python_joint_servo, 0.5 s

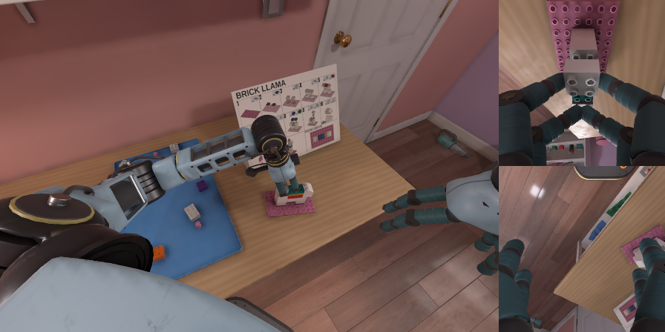R joints 101 53 -81 126 106 -100 -16, 361 -160 320, 0 0 -100, 0 100 0, 112, tips 19 -66 131, 19 66 131, -19 66 131, -19 -66 131. L joints 35 34 -45 108 -129 87 85, 477 100 117, 20 -28 -94, 82 58 0, 25, tips 19 20 129, 19 -20 130, -19 -5 126, -19 5 126. Torso joints 730. Base. Camera 120 36 644, 54 30 -79, 48 -88 0
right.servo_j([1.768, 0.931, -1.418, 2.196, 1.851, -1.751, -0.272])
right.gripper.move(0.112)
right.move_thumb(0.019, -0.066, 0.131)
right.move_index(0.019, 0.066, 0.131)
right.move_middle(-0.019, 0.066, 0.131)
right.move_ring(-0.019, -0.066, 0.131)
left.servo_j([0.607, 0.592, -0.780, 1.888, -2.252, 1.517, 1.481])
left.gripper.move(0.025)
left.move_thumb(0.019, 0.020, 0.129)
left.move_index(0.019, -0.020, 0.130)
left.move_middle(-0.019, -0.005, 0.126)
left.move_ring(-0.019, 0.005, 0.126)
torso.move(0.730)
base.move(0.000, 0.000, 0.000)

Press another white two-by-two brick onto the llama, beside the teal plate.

left.servo_j([0.593, 0.590, -0.777, 1.861, -2.241, 1.490, 1.462])
left.gripper.move(0.010)
left.move_thumb(0.019, -0.005, 0.118)
left.move_index(0.019, 0.019, 0.107)
left.move_middle(-0.019, 0.017, 0.110)
left.move_ring(-0.019, -0.018, 0.111)
